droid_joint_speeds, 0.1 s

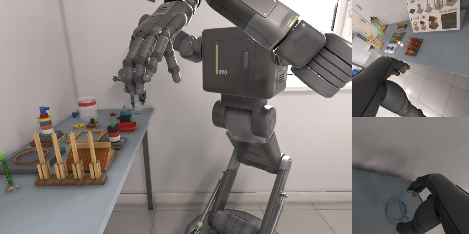R joints 19 115 -90 90 100 -54 144, -41 -715 57, 0 0 -100, -98 -21 0, 65, tips 15 5 125, 23 86 126, 6 85 126, -10 40 66, -21 39 60. L joints 86 21 -52 91 49 -106 51, 549 90 352, 0 0 -100, -100 0 0, 96, tips 15 12 123, 21 -106 124, 4 -106 125, -13 -107 122, -28 -104 102. Torso joints 310. Base. Camera 837 397 419, -71 -64 -31, -66 75 -3

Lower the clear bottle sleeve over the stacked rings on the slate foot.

[0.00, 0.00, 0.00, 0.00, 0.00, 0.00, 0.00, 0.39, 0.000, 0.000, 0.000, 0.000, -0.013, 0.000, 0.000, -0.016, 0.000, 0.000, 0.000, 0.000, 0.000, 0.000, 0.000, 0.00, 0.00, 0.00, 0.00, 0.00, 0.00, 0.00, 0.00, 0.000, 0.000, 0.000, 0.000, 0.000, 0.000, 0.000, 0.000, 0.000, 0.000, 0.000, 0.000, 0.000, 0.000, 0.000, 0.000, 0.000, 0.000, 0.00]
